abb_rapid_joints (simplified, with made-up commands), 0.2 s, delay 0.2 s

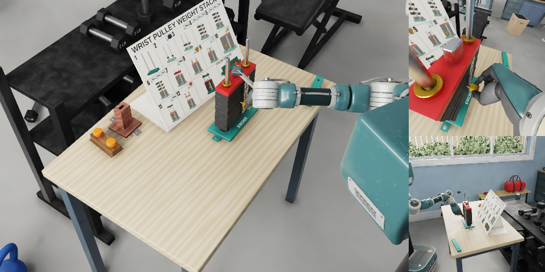R joints 48 15 -71 86 6 -93 131, 606 8 102, 38 24 -89, 50 -87 -2, 2, tips 13 36 123, 15 62 125, 7 45 63, -10 43 56, -22 41 51. Torso joints 732. Base. Camera -264 581 1108, 60 -29 -75, -43 -90 0
MoveAbsJ [47.9,14.7,-70.9,86.1,5.8,-93.2,130.8], v10, fine, tool0;
g_MoveTo 2.3;
Set_thumb [12.9,36.2,123.0];
Set_index [15.4,61.9,124.8];
Set_middle [6.6,45.0,62.9];
Set_ring [-10.4,42.6,56.1];
Set_little [-21.9,41.5,50.8];
Set_torso [731.5];
Set_base [0.0,0.0,0.0];

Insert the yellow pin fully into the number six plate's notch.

MoveAbsJ [48.6,13.2,-71.8,83.8,4.1,-93.1,130.8], v50, fine, tool0;
g_MoveTo 0.0;
Set_thumb [22.7,74.4,100.7];
Set_index [24.5,21.0,100.7];
Set_middle [6.6,44.5,63.2];
Set_ring [-10.2,42.5,56.2];
Set_little [-21.2,40.6,51.6];
